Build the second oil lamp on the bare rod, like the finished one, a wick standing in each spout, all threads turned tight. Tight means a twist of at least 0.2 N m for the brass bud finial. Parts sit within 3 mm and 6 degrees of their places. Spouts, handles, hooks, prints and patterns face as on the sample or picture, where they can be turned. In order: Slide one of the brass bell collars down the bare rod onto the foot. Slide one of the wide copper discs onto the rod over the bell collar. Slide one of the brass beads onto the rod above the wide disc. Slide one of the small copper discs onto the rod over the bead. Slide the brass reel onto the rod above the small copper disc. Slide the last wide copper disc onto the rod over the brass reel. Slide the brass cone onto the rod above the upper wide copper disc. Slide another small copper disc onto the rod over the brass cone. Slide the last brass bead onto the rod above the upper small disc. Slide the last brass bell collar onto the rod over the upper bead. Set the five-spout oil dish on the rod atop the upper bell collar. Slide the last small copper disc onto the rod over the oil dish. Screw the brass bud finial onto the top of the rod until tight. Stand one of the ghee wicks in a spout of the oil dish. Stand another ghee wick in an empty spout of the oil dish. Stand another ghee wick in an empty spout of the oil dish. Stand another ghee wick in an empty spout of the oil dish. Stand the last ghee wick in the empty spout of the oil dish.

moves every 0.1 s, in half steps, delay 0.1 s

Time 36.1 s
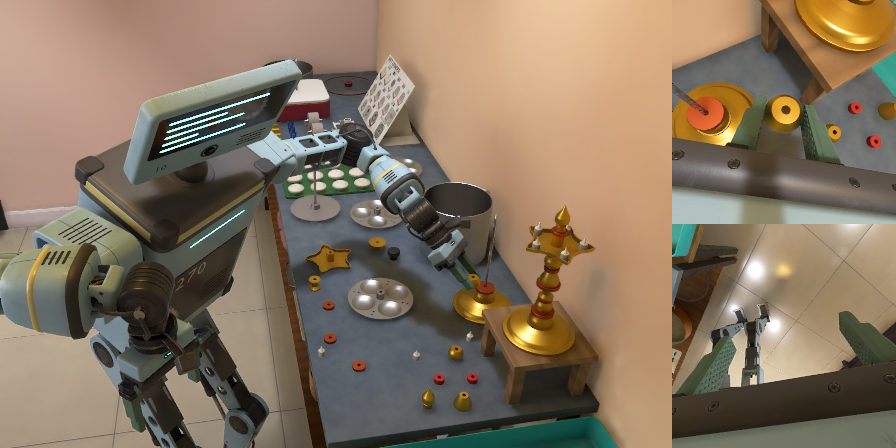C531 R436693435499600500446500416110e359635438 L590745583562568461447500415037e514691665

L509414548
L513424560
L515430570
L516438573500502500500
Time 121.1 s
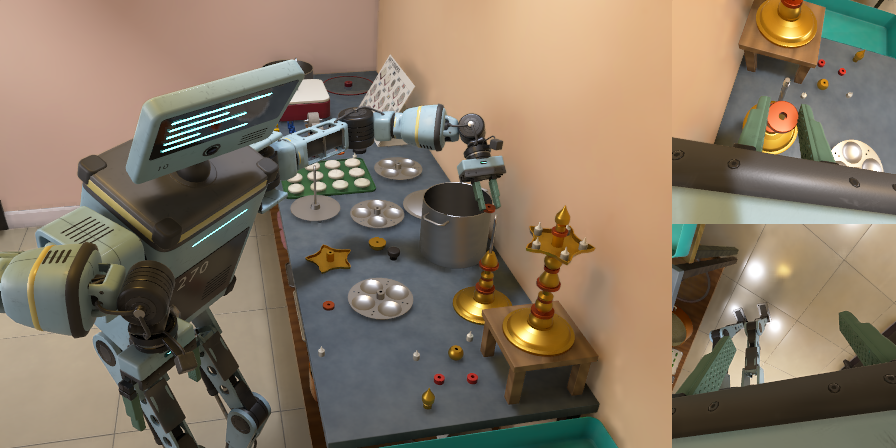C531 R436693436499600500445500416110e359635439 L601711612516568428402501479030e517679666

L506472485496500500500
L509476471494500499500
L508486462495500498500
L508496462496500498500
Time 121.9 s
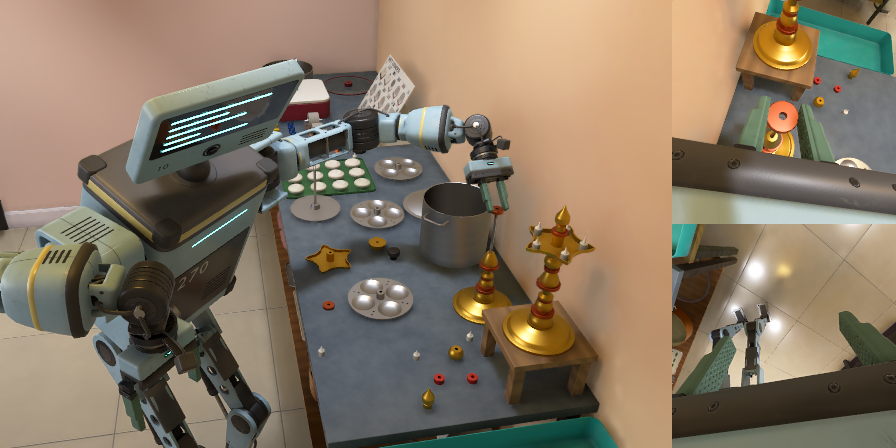C531 R436693436499600500445500416110e359635439 L604707602516564425402501479030e520678662

L499512502
L499514502
L499512502
L499512502
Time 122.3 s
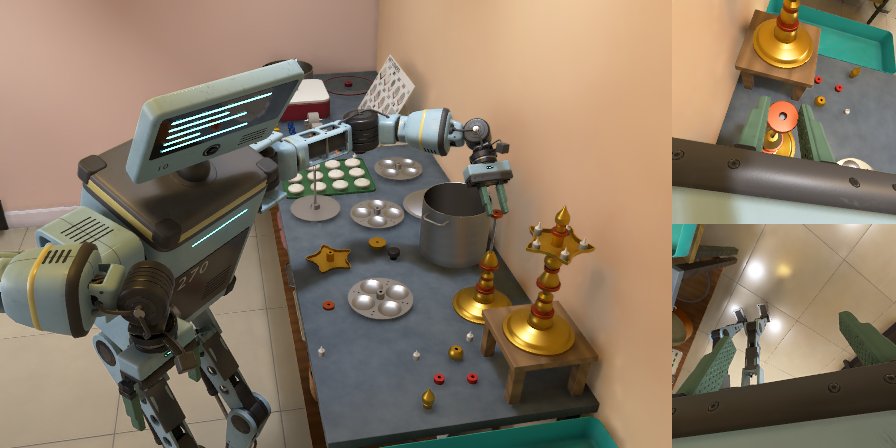C531 R436693436499600500445500416110e359635439 L604709602516564425402501479030e520679663

L498512504
L500514504
L501514503
hold
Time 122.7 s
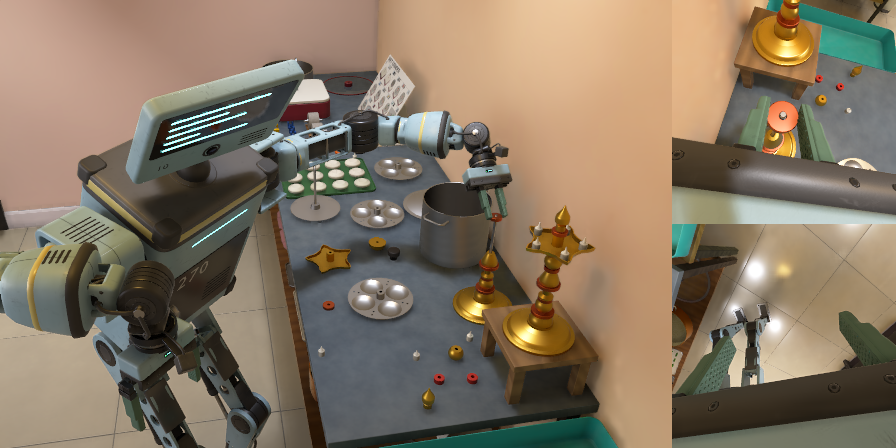C531 R436693436499600500445500416110e359635439 L603712602516564425402501479030e520680663

hold
hold
L500514500505500502500
L501528498510500502500
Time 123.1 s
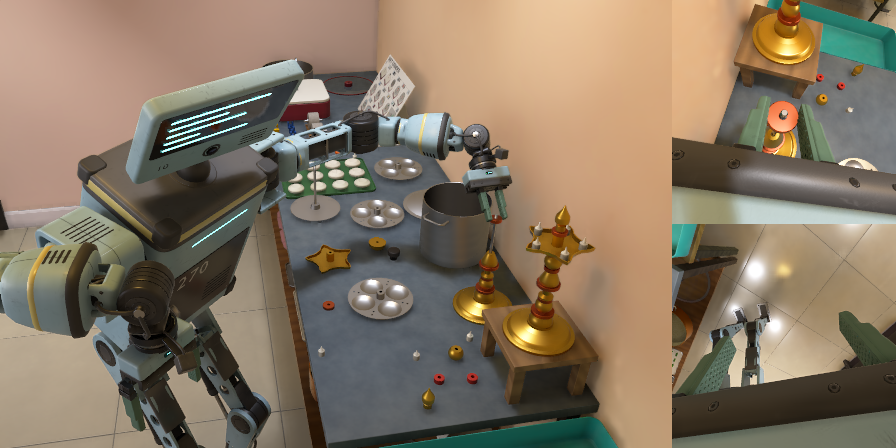C531 R436693436499600500445500416110e359635439 L604713602516564425402501479030e520680663

L501536498508500501500
L501542498
L500558500
L500572500
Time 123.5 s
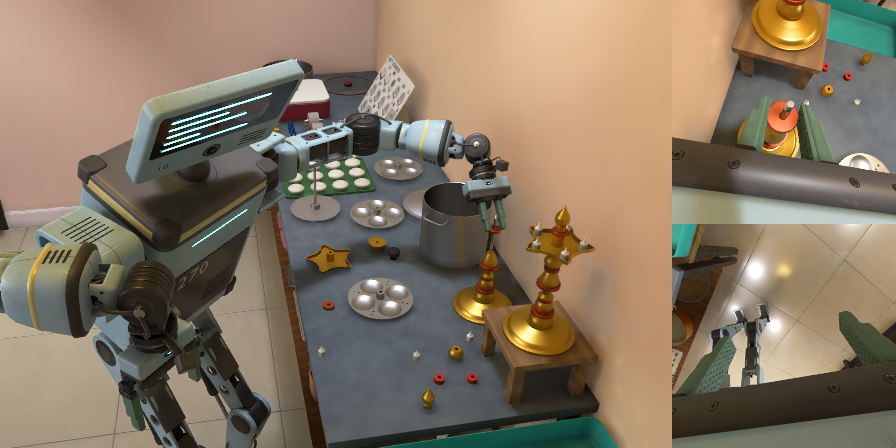C531 R436693436499600500445500416110e359635439 L604724602516568428402501479030e521682662

L500570500
L500556500
L500536500
L500522500
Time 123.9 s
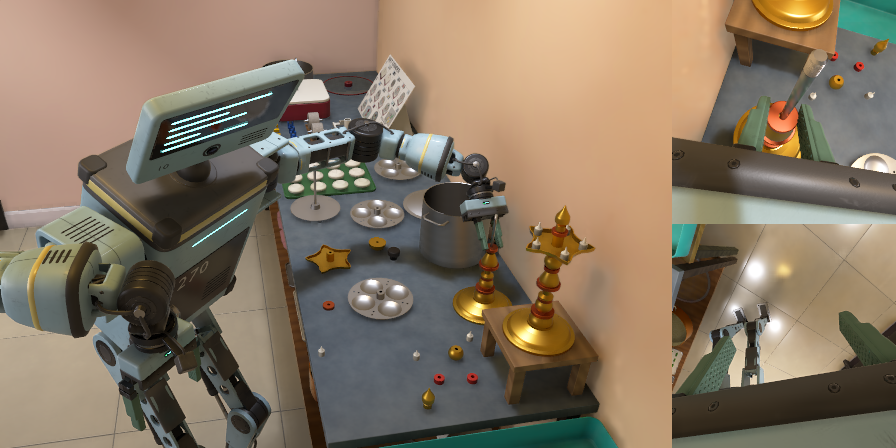C531 R436693436499600500445500416110e359635439 L604736602516568428402500479030e522686660

L500510500
hold
L500504500502500501500
hold
hold
L500500500500500500500
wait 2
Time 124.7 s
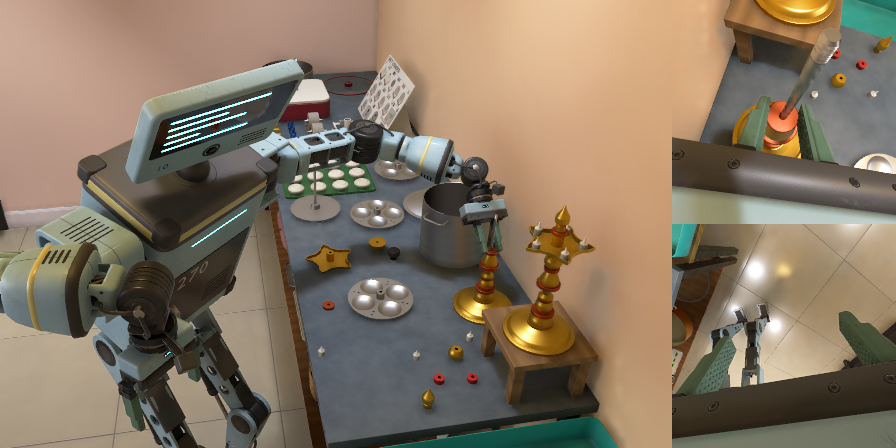C531 R436693436499600500445500416110e359635439 L604737602516568428402500479030e522686660

hold
L500500500500500500518
hold
hold
hold
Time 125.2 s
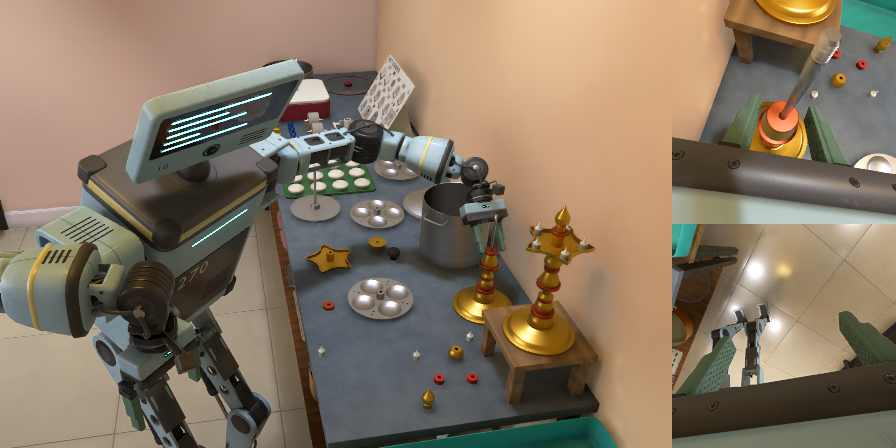C531 R436693436499600500445500416110e359635439 L604737602516568428402500479048e522686660

hold
L498488514
L493474530502500501508
L484460541
L472454544500500500500
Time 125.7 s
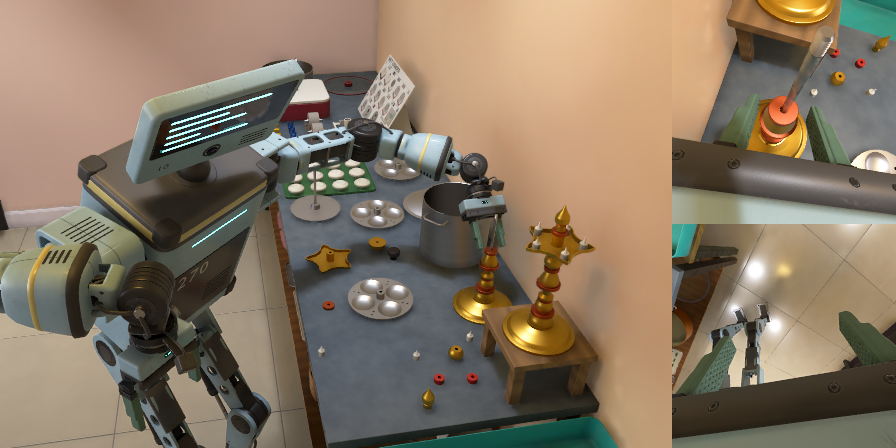C531 R436693436499600500445500416110e359635439 L603735605516568428402500479056e520685662

L449468526
L427492496500498500500
L413508474500496500500
L405514467
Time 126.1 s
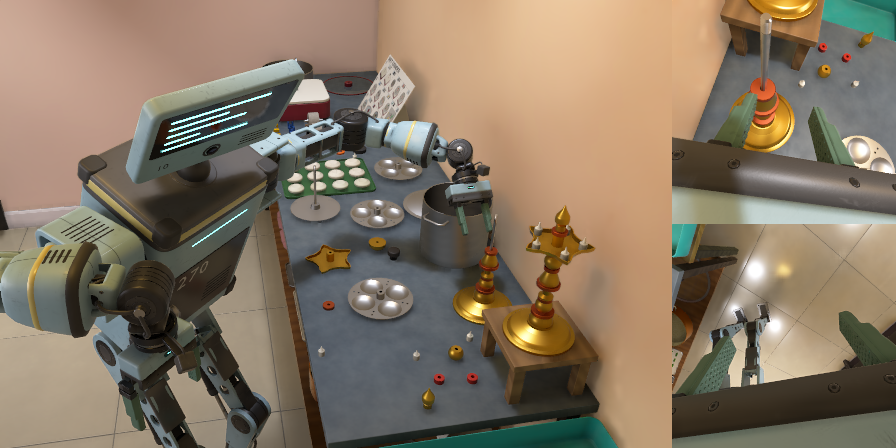C531 R436693436499600500445500416110e359635439 L592728610516568429402501478056e510682672

L402516465497498501500
L401516462497496501500
L403518457500496500500
L409524453500496500500e466492518
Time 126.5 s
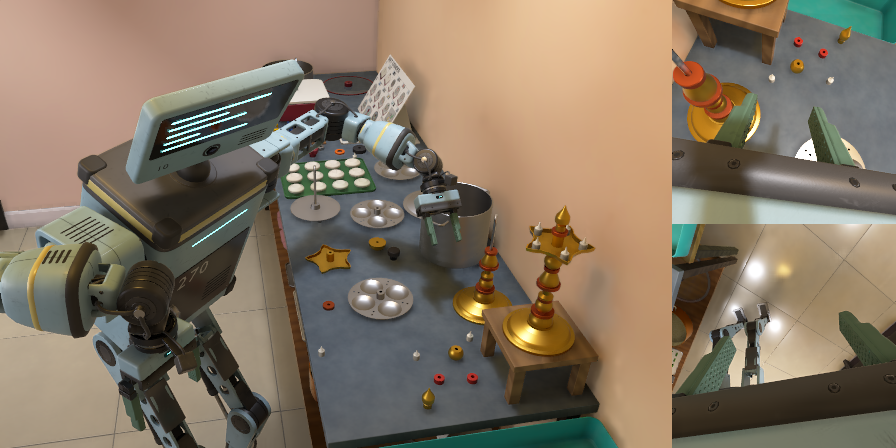C531 R436693436499600500445500416110e359635439 L568732602519568429403501474056e495677683

L425538443500492500500e486498507
L445548432500488500500
L473554427499488502500
L502554431497486501500
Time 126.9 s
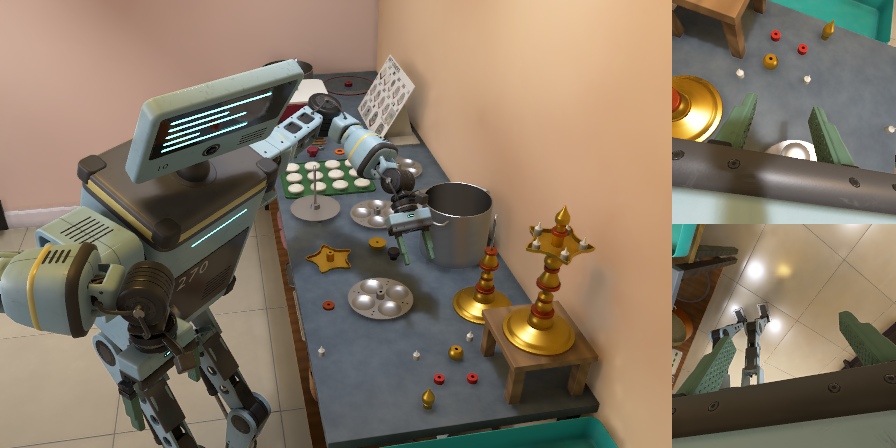C531 R436693436499600500445500416110e359635439 L554740590524569431405501469056e494677684

L523558434500486500500
L541560433500486500500
L553562434500484500500
L559562436500484500500
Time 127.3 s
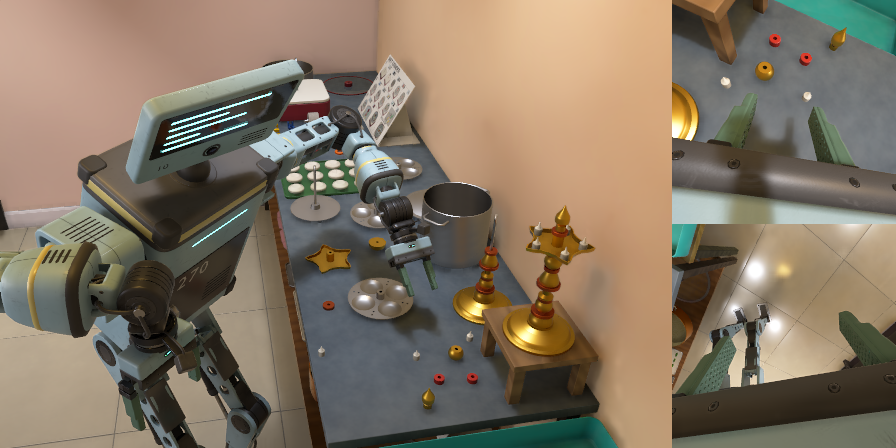C531 R436693436499600500445500416110e359635439 L560754573531568434409500458056e512687671

L563560438500484500500
L561560442500482500500e550550428
L553552449501484498500
L542536464501488498500
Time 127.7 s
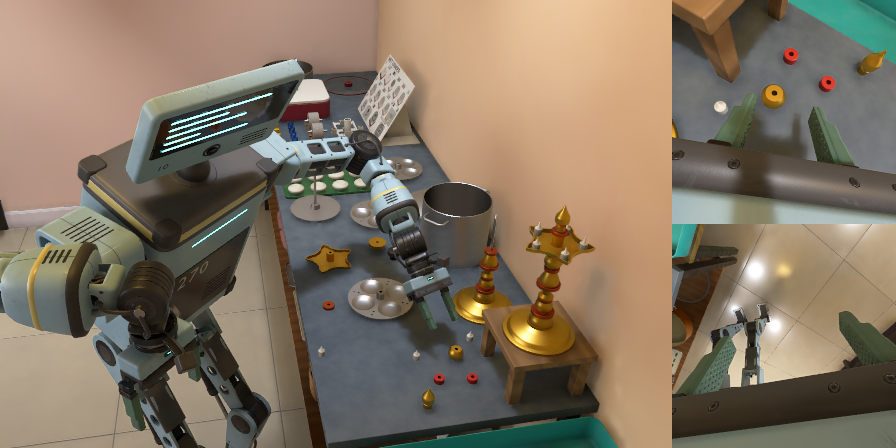C531 R436693436499600500445500416110e359635439 L571766561538568437414500448056e521696659

L527524479
hold
L504502500
hold
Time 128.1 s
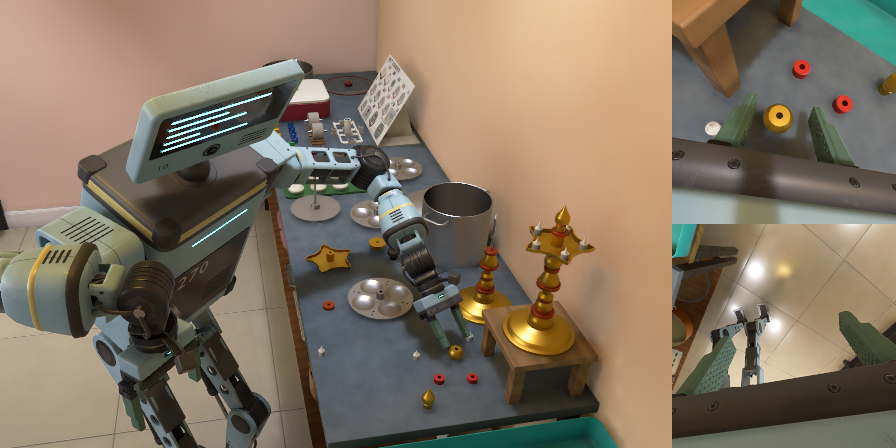C531 R436693436499600500445500416110e359635439 L577772555541568439417500444056e525701651

hold
L503516497
L506534492502498501500
L504540491
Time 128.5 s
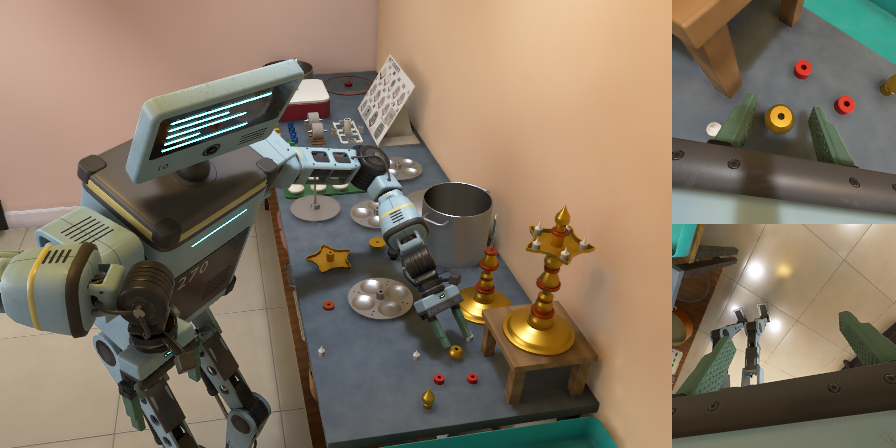C531 R436693436499600500445500416110e359635439 L578773555541568439417500444056e525702651

L502538495
L500530500
L499520502
L502510501
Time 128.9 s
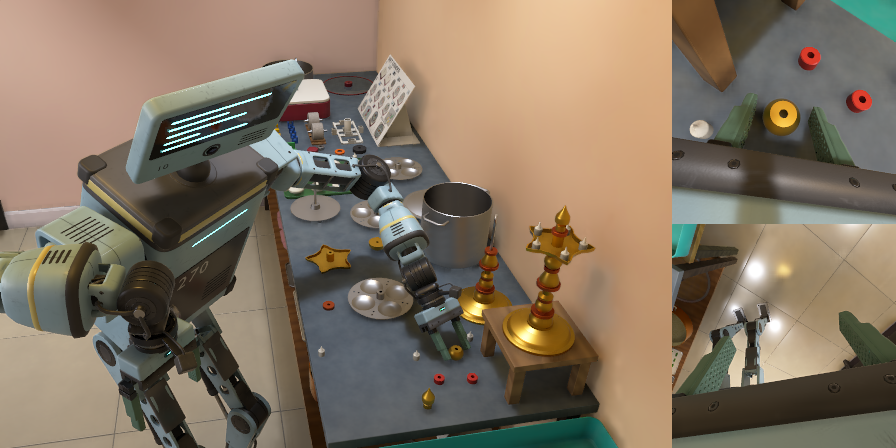C531 R436693436499600500445500416110e359635439 L578782554542568440418500443056e525707647

hold
hold
L498500499500500500460
L498500499500500500460
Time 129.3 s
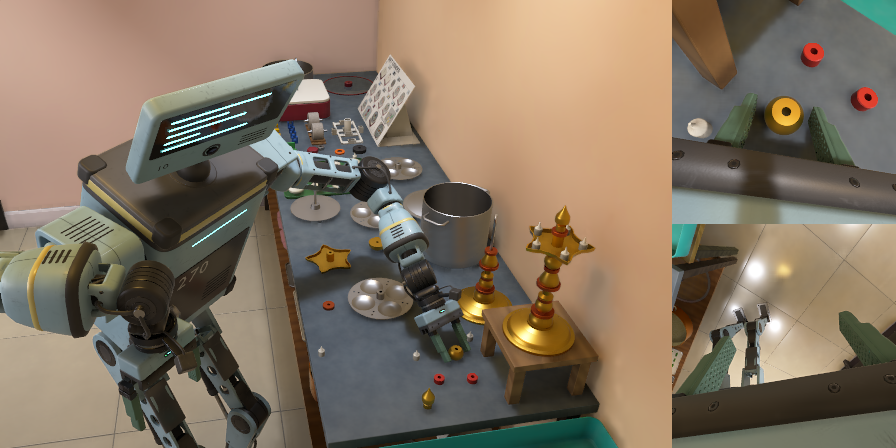C531 R436693436499600500445500416110e359635439 L578783554542568440418500443053e525708647

L500500500500500500460
L500500500500500500490
L500496500500500500490
L500476500500500500490
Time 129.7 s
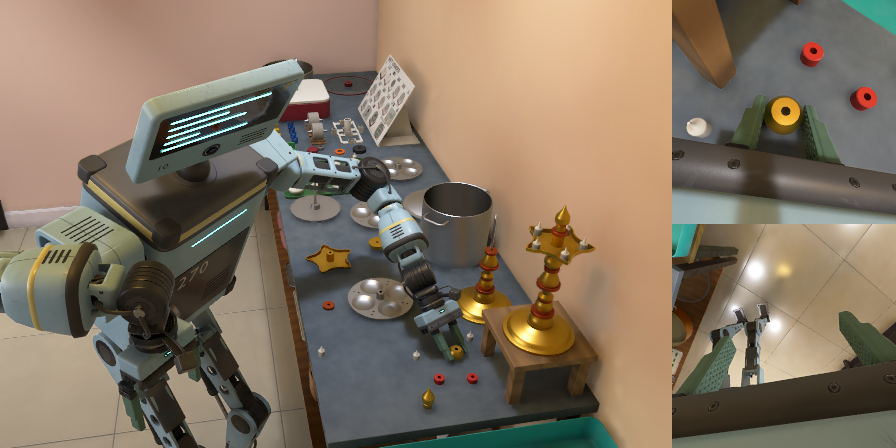C531 R436693436499600500445500416110e359635439 L578783554542568440418500443038e525708647

L501450503
L502426516e500450529
L502412534498502499500e495436541
L504410550498504499500
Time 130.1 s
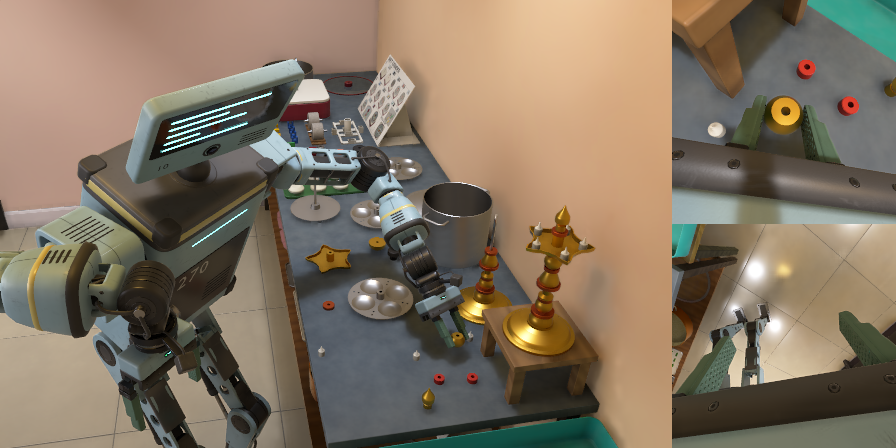C531 R436693436499600500445500416110e359635439 L578770556542568440418501443038e525702651

L503416563500504500500
L503416567500504500500
L505416568500506500500
L506416566
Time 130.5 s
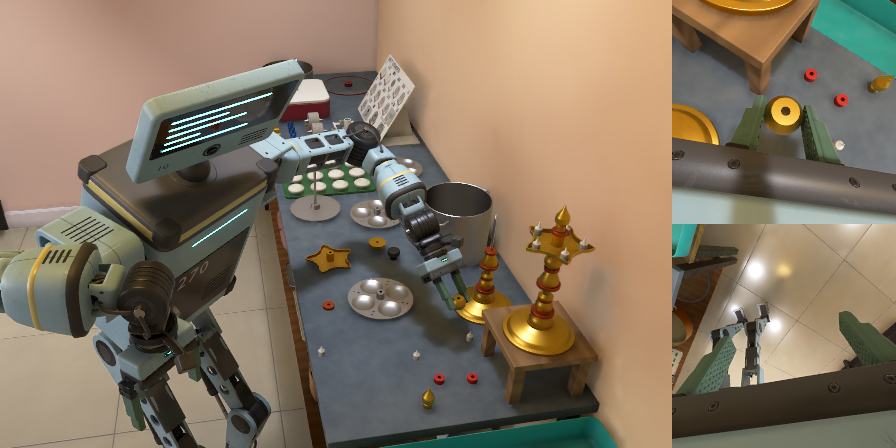C531 R436693436499600500445500416110e359635439 L579749572540568438415501447038e517687666

L506416566499504502500
L505418568499504502500
L507418569500506500500
L511420568
